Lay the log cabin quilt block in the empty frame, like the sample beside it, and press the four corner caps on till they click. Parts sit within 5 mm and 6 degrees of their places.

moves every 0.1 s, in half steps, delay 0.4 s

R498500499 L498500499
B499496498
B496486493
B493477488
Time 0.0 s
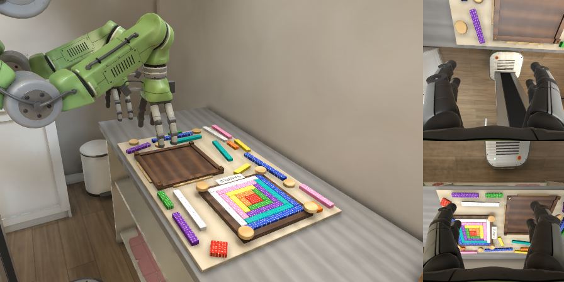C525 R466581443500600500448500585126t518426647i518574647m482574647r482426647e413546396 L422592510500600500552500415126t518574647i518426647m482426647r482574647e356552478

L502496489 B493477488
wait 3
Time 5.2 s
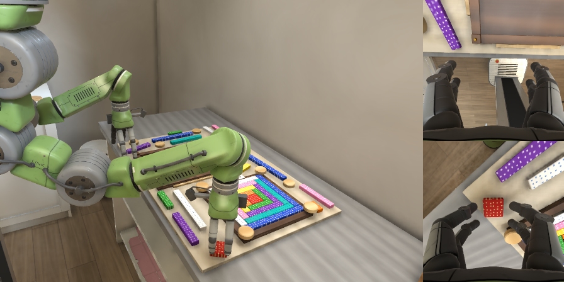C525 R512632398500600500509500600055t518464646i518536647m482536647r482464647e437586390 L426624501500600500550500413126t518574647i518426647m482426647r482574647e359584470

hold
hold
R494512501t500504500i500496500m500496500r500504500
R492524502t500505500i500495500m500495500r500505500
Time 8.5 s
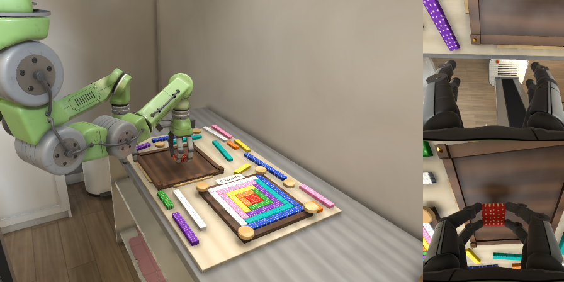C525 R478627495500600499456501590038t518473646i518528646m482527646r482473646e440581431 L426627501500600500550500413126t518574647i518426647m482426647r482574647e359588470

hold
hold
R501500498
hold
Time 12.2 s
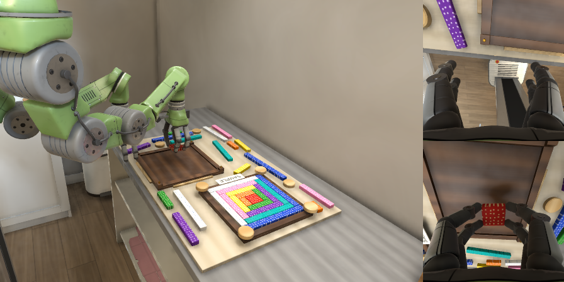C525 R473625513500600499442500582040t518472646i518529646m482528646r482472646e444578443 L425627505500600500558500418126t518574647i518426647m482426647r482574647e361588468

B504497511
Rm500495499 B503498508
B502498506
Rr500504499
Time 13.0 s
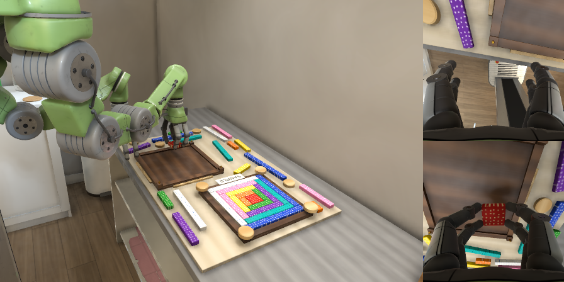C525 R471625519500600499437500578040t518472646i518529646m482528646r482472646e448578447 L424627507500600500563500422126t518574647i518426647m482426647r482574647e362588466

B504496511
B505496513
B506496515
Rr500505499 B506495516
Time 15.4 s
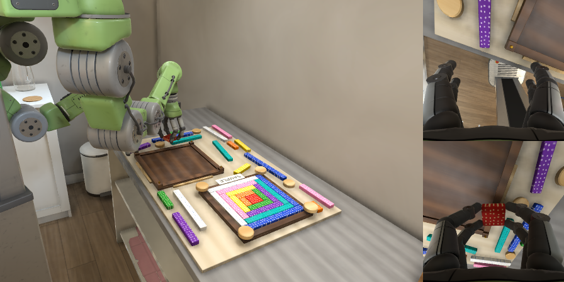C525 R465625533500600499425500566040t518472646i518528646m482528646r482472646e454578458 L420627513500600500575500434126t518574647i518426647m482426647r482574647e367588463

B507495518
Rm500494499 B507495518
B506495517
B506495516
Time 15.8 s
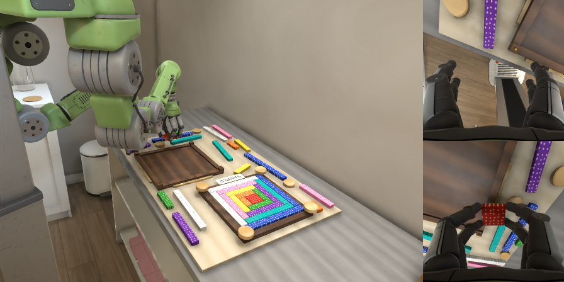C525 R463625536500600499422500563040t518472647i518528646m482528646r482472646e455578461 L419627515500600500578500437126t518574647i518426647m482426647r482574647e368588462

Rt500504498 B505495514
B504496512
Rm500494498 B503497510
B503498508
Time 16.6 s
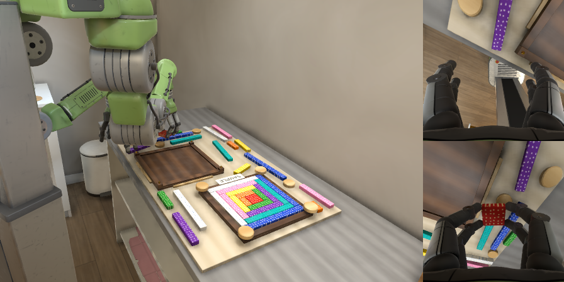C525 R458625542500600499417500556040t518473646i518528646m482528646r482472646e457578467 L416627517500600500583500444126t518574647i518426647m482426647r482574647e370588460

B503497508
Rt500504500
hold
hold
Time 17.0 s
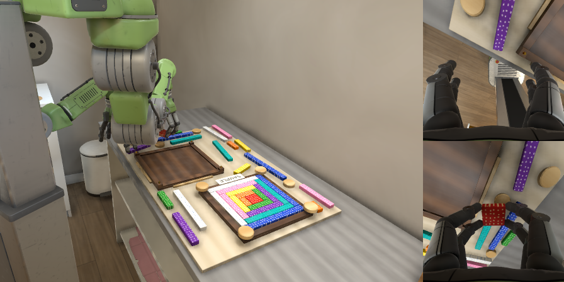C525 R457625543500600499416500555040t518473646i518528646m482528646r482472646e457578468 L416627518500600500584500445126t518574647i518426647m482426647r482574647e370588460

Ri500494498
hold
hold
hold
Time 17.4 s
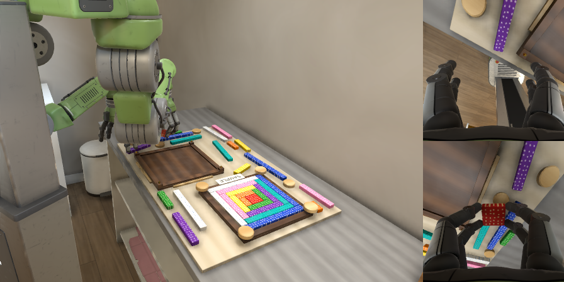C525 R458625544500600499416500554040t518472646i518528646m482528646r482472646e458578469 L416627518500600500584500446126t518574647i518426647m482426647r482574647e371588460

R516498487i500496499m500496499r500505499
R533498472503502499500t500507499i500491499m500491499r500510498
R562500450504502501500t500511497i500485497m500485497r500516496
R587500433506504502500t500512497i500483496m500483496r500517496
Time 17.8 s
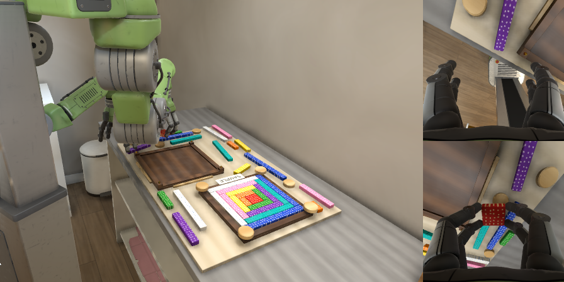C525 R457625544500600499416500554040t518472646i518528646m482528646r482472646e458578469 L416627518500600500584500446126t518574647i518426647m482426647r482574647e371588460

R605498421508504503500
R611498415508504503500
R612500413506504502500
R614500415507506500500
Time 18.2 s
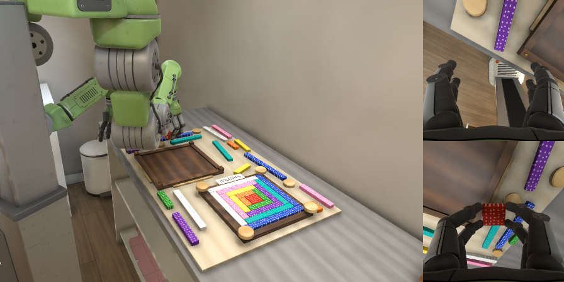C525 R466625538500600502416499554038t518473646i518528646m482528646r482473646e460581463 L416627518500600500584500446126t518574647i518426647m482426647r482574647e371588460

R613500416507506500500
R613500416506504502500
R612500413506504502500
R612500413504504501500e525498459
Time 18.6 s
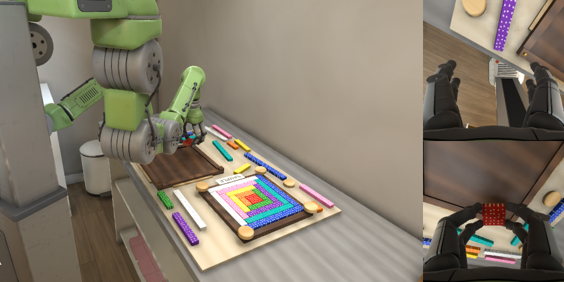C525 R488625521498600508418494557038t518474646i518528646m482527646r482473646e468587448 L416627518500600500584500446126t518574647i518426647m482426647r482574647e371588460

R613500416506506499500e525492466 Le500500500
R613500416507506500500
R612500413506504502500
R611498415506504502500
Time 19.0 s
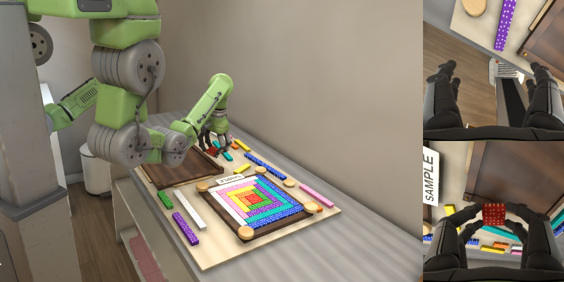C525 R511625504497599514420489559038t518474646i518528646m482527646r482473646e473589436 L416627518500600500584500446126t518574647i518426647m482426647r482574647e371588460

R611498415507504500500
R611500415507506500500
R610498417506506502500
R612498418506506502500
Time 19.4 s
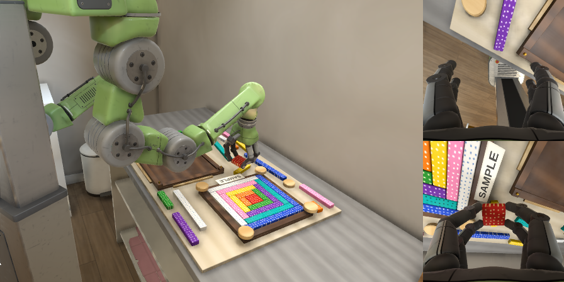C525 R534625487496598519422485561038t518474646i518528646m482527646r482473646e479588430 L416627518500600500584500446126t518574647i518426647m482426647r482574647e371588460

R611498415507504500500
R610500417507504500500
R607498417507504500500
R602500421507506500500
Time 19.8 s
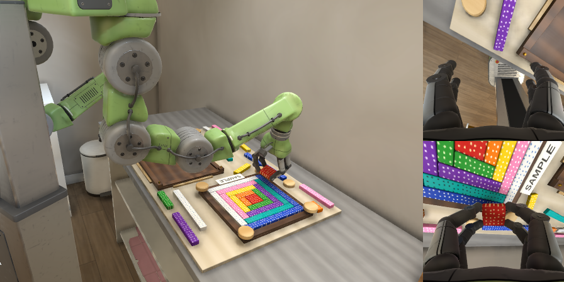C525 R557625470494597524425480563038t518474646i518528646m482527646r482473646e490586427 L416627518500600500584500446126t518574647i518426647m482426647r482574647e371588460

R582512437504504501500
R559522455503504499500
R530526477501502498500
R509524494
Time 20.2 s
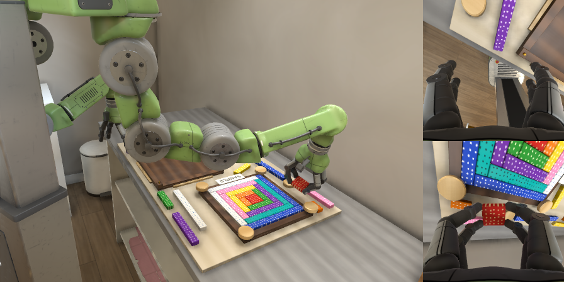C525 R580625453493595530427475563038t518474646i518528646m482527646r482473646e507580422 L416627518500600500584500446126t518574647i518426647m482426647r482574647e371588460

R499524502
R496522502
R497518501
R496510502
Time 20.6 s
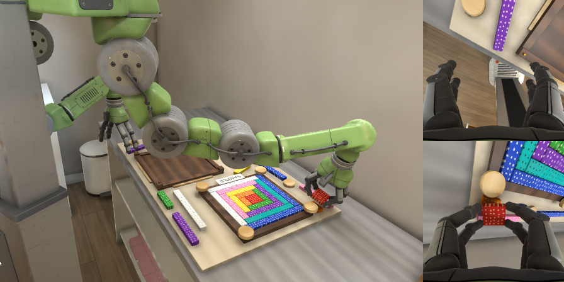C525 R591630445493594532428473564038t518474646i518528646m482527646r482473646e518576418 L416627518500600500584500446126t518574647i518426647m482426647r482574647e371588460

R492508512
R486508522
R482508531
R480508534
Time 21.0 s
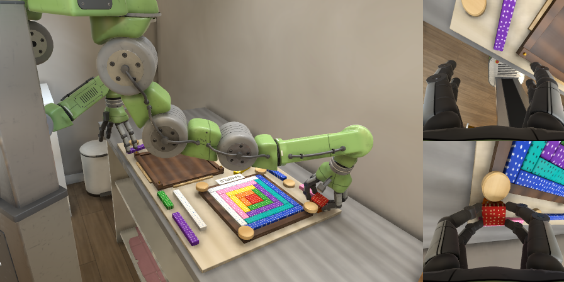C525 R591634445494595532428474564038t518474646i518528646m482528646r482473646e518578418 L416627518500600500584500446126t518574647i518426647m482426647r482574647e371588460

R479508536
R479508532
R483508522
R490506512
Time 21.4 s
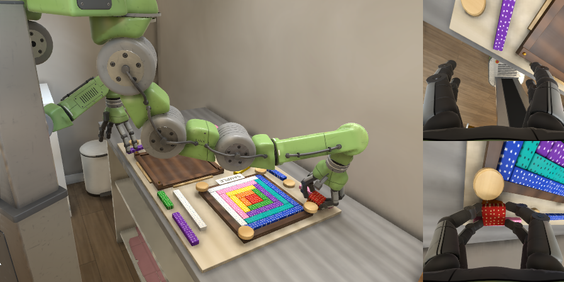C525 R589634449495595531428475565038t518474646i518528646m482528646r482473646e516579419 L416627518500600500584500446126t518574647i518426647m482426647r482574647e371588460

R493494503
R494482501502498501500
R496480499499490497500
R496486499496476492500
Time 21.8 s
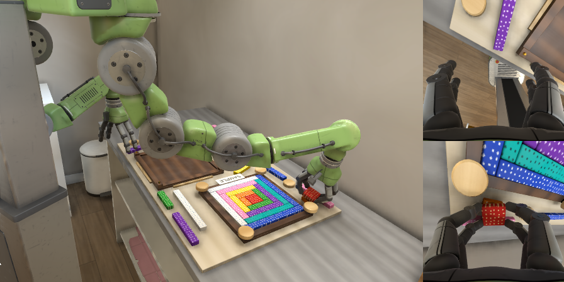C525 R587634454495595531428475565038t518474646i518528646m482528646r482473646e514580421 L416627518500600500584500446126t518574647i518426647m482426647r482574647e371588460

R493494500491452485500
R492498502485430478500
R493498503482416476500
R493498503478410478500
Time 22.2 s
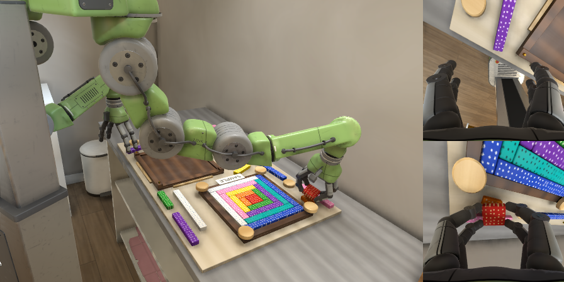C525 R587631454494595530425476561038t518474646i518528646m482528646r482473646e514579422 L416627518500600500584500446126t518574647i518426647m482426647r482574647e371588460

R493496503479410481500
R491498503478414486500
R492506502482430491500
R494514501486448496500
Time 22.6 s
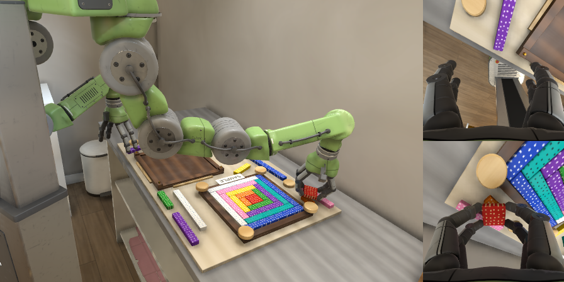C525 R586631454496598520404490526038t518474646i518528646m482528646r482473646e513577424 L416627518500600500584500446126t518574647i518426647m482426647r482574647e371588460

R496516499492470497500
R497514501
Rt500510497i500483495m500482494
R498500499
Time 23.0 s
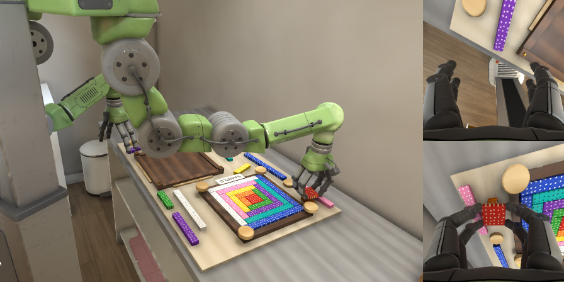C525 R585632454499600503406500465038t518474646i518528646m482528646r482473646e512575429 L416627518500600500584500446126t518574647i518426647m482426647r482574647e371588460

hold
hold
hold
hold
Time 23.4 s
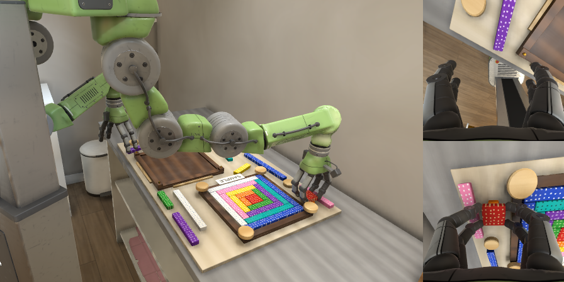C525 R585635454500600500410500456038t518474646i518528646m482527646r482473646e511575430 L416627518500600500584500446126t518574647i518426647m482426647r482574647e371588460

R496496499
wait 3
R498484499
R496472499
R481464507
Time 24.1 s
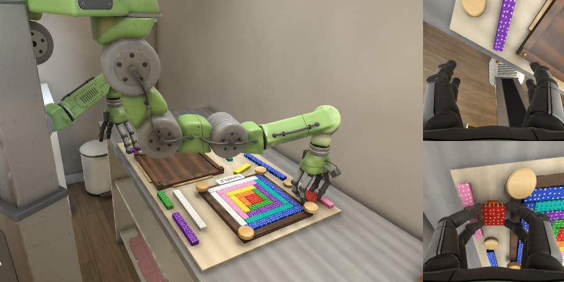C525 R584635454500600500410500456038t518473646i518528646m482527646r482473646e511576429 L416627518500600500584500446126t518574647i518426647m482426647r482574647e371588460

R460468517
R429478532498498499500
R402490543
R382498552500498500500
R376498557500496500500
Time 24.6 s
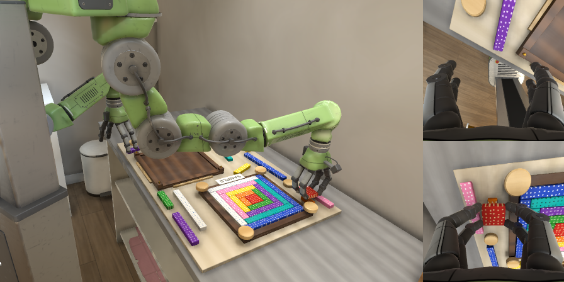C525 R583631454500600500410500457038t518473646i518528646m482527646r482473646e510574429 L416627518500600500584500446126t518574647i518426647m482426647r482574647e371588460

R373500558
R373500558
R373500558499498502500
R373500558
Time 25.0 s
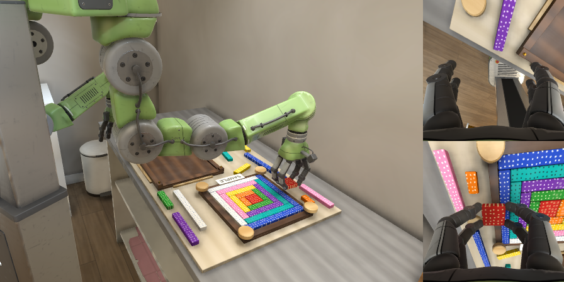C525 R566628462501600500410501456038t518473646i518528646m482527646r482473646e496579430 L416627518500600500584500446126t518574647i518426647m482426647r482574647e371588460

R373502558500496500500
R373502558
R373500558
R373500558499498502500
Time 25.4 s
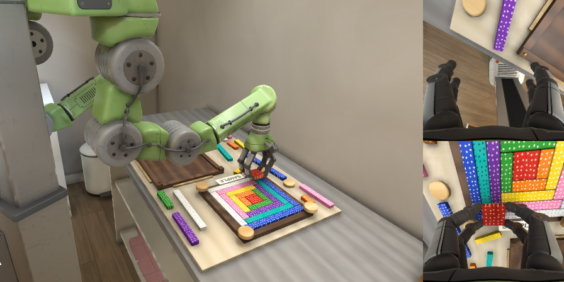C525 R541628474502600499411502454038t518473646i518528646m482527646r482473646e480583429 L416627518500600500584500446126t518574647i518426647m482426647r482574647e371588460

R373500558499496502500
R373502558
R376502557502498501500
R383502554502498501500
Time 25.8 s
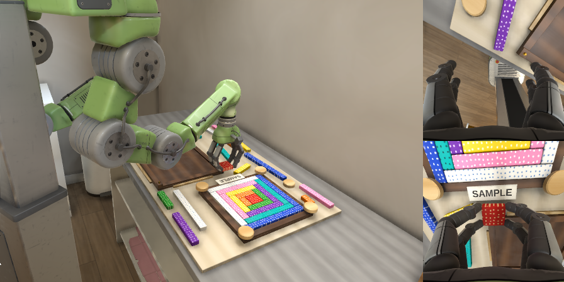C525 R515628486503600499412503452038t518473646i518528646m482527646r482473646e469585427 L416627518500600500584500446126t518574647i518426647m482426647r482574647e371588460

R402512543
R430520530501498503500
R463524516
R485520505
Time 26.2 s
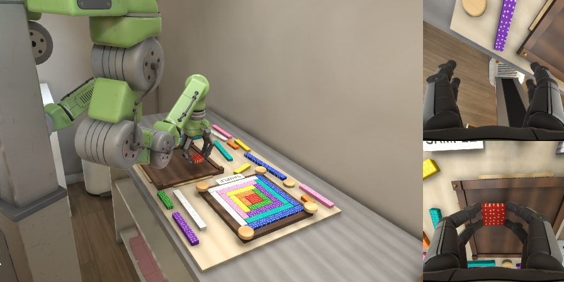C525 R490628498504600499413503451038t518473646i518528646m482527646r482473646e464587429 L416627518500600500584500446126t518574647i518426647m482426647r482574647e371588460

R496512499
hold
hold
hold
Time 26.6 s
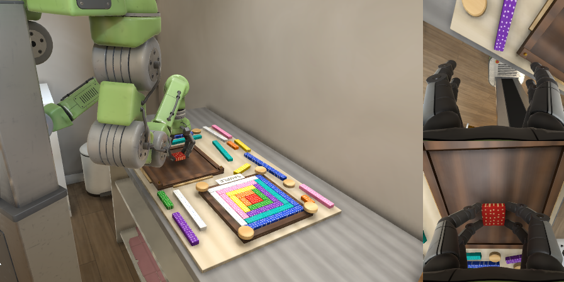C525 R476631505503600498414502450038t518473646i518528646m482527646r482473646e461589433 L416627518500600500584500446126t518574647i518426647m482426647r482574647e371588460

hold
hold
R502500497
hold
hold
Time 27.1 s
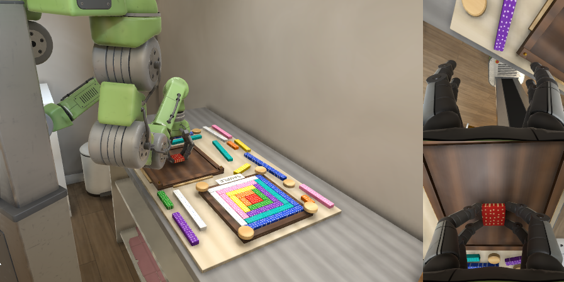C525 R475633505503600499414502450038t518473646i518528646m482527646r482473646e461590432 L416627518500600500584500446126t518574647i518426647m482426647r482574647e371588460

hold
R498508499t500505499i500492498m500491498r500508498
R498516499499500497500t500501500i500499500m500499500r500501500
R500516500t500499500i500501500m500501500r500499500
R501510498t500499500i500502500m500502500r500499500
Rt500498500i500502500m500502500r500498500
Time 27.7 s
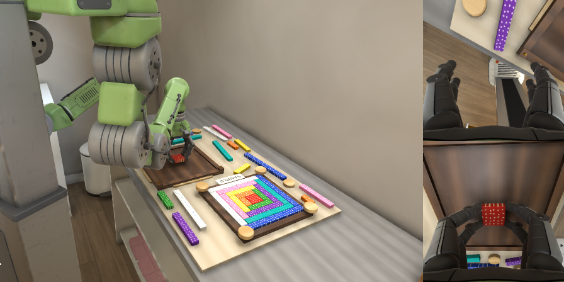C525 R475633505503600499414502450038t518473646i518528646m482527646r482473646e461590432 L416627518500600500584500446126t518574647i518426647m482426647r482574647e371588460

R499498497t500497500i500502500m500502500r500498500
R499484497t500495500i500504500m500504500r500496500
R502468497i500503500r500496500
R515458491
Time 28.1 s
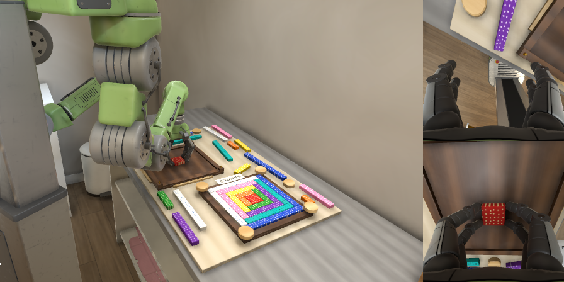C525 R475636505504600498414503449042t518471647i518530646m482529646r482471647e461592432 L416627518500600500584500446126t518574647i518426647m482426647r482574647e371588460

R534460482
R565476466
R596490453502502501500
R616498445
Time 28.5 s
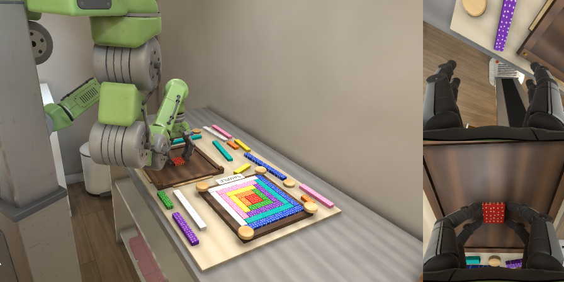C525 R475633505504600499414503450050t518467647i518533646m482532646r482468647e461591432 L416627518500600500584500446126t518574647i518426647m482426647r482574647e371588460

R621500441500502500500
R622500442499504502500
R622500442
R622498442
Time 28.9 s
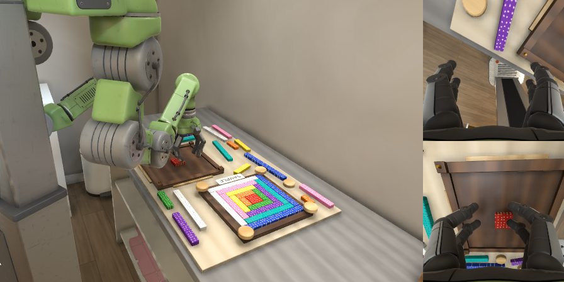C525 R485628500503600499414502450051t518466647i518533646m482533646r482466647e463588429 L416627518500600500584500446126t518574647i518426647m482426647r482574647e371588460

R623498440499502497500
R623498440
R623500440500504500500
R625498441
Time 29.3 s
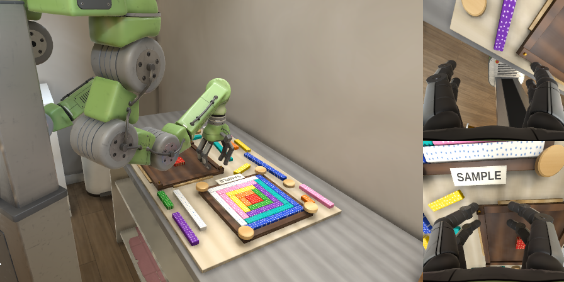C525 R513628488501600500412501452051t518466647i518533646m482533646r482466647e469586427 L416627518500600500584500446126t518574647i518426647m482426647r482574647e371588460

R624498443
R625498441499502497500
R622498442501504498500
R621498443
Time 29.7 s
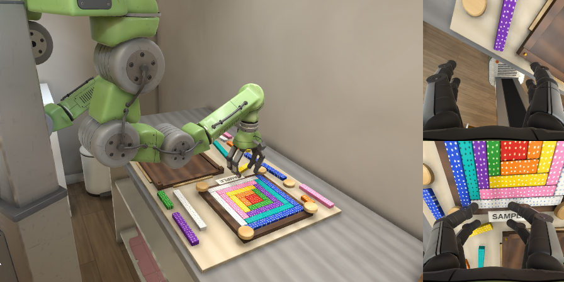C525 R538628475501600500412500453051t518466647i518533646m482533646r482466647e479584429 L416627518500600500584500446126t518574647i518426647m482426647r482574647e371588460

R616502445501502498500
R594514456499502497500
R566524469499502497500
R534528484
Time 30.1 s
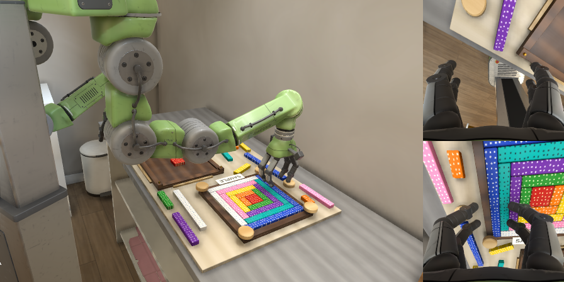C525 R563628464500600500411500455051t518466647i518533646m482533646r482466647e495580430 L416627518500600500584500446126t518574647i518426647m482426647r482574647e371588460

R512522496
R500512500
hold
R497500501
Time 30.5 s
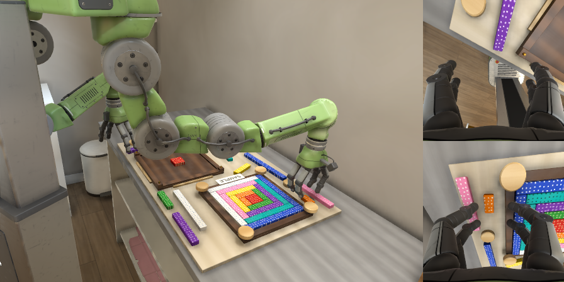C525 R583631454499600500410499456051t518466647i518533646m482533646r482466647e510576430 L416627518500600500584500446126t518574647i518426647m482426647r482574647e371588460

hold
R497502501t500503500i500498501m500498501r500503500
R496512499t500509500i500492501m500492501r500509500
R494522501t500512500i500489500m500488500r500512500
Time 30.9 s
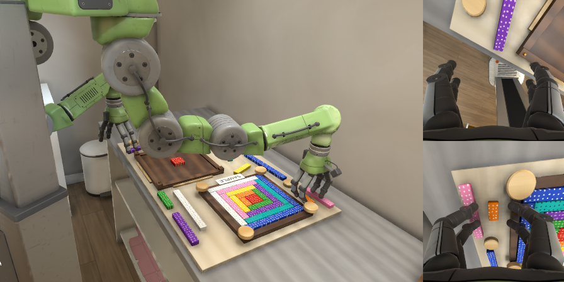C525 R585635454500600500410500456051t518466647i518533646m482533646r482466647e511577429 L416627518500600500584500446126t518574647i518426647m482426647r482574647e371588460

R494518501t500512500i500488500m500487500r500512500
Rt500508500i500492500r500508500
R498500499t500504499i500494499m500494498r500506498
Rt500508497i500488496m500488496r500512496
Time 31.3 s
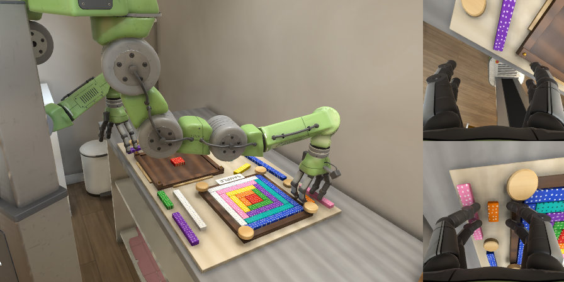C525 R584637454500600500410500456040t518472647i518528647m482529647r482471647e511578429 L416627518500600500584500446126t518574647i518426647m482426647r482574647e371588460

Rt500512496i500483494m500483494r500517494
Rt500511496
Ri500486495
R497494501
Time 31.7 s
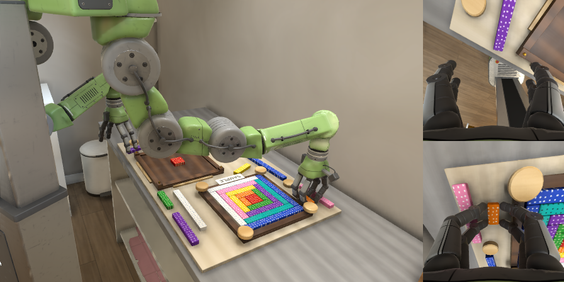C525 R584639454500600500410500456020t518482646i518518646m482518646r482482646e511579429 L416627518500600500584500446126t518574647i518426647m482426647r482574647e371588460

R497474501
R494454501
R483440511502508501500
R465444525503516502500
R434462550503530502500
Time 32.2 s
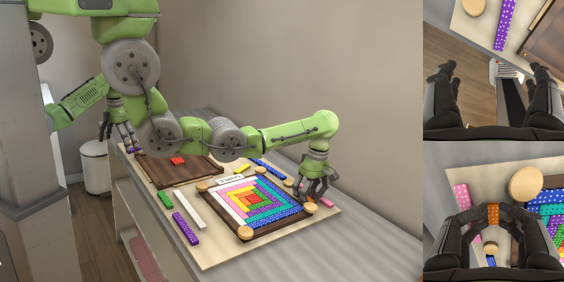C525 R584638454500600500410500456016t518484646i518516646m482516646r482484646e511579429 L416627518500600500584500446126t518574647i518426647m482426647r482574647e371588460

R408484571504542505500
R388498582506550509500
R380500584506554509500
R372500581506556509500
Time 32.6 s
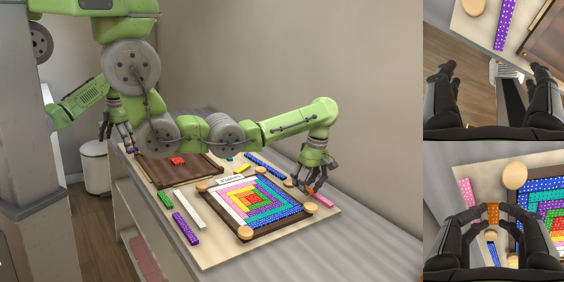C525 R581628456500600501408501461016t518484646i518516646m482516646r482484646e509576430 L416627518500600500584500446126t518574647i518426647m482426647r482574647e371588460

R371500576506556509500
R367500571507556512500
R366502565506554513500
R362502557506554513500e438524488
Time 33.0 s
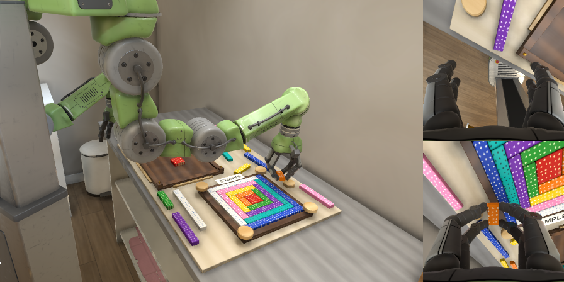C525 R561626472498600505400498493016t518484646i518516646m482516646r482484646e496582433 L416627518500600500584500446126t518574647i518426647m482426647r482574647e371588460

R358502548505556515500e435520479
R355500538505556515500e437518473
R353500530505554515500e440524468
R352502517503554517500
